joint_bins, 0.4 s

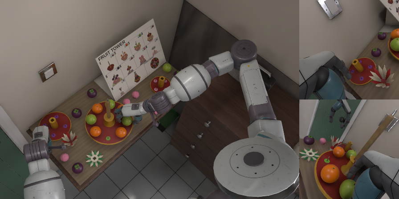R joints 115 44 -111 121 -139 42 -116, 650 -9 122, 10 11 -99, 79 60 15, 57, tips 21 19 153, 30 96 155, 6 96 154. L joints 77 57 -48 93 70 -66 3, 800 361 173, 0 0 -100, -91 41 0, 56, tips 22 -20 153, 30 -96 155, 5 -96 154. Torso joints 490. Base. Camera 193 463 1577, 28 -39 -88, -70 -71 9

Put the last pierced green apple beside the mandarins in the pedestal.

135 129 129 130 138 130 124 122 128 130 128 128 128 128 128 128 128 128 128 128 128 128 128 128 120 128 128 128 128 128 128 128 128 128 128 128 128 128
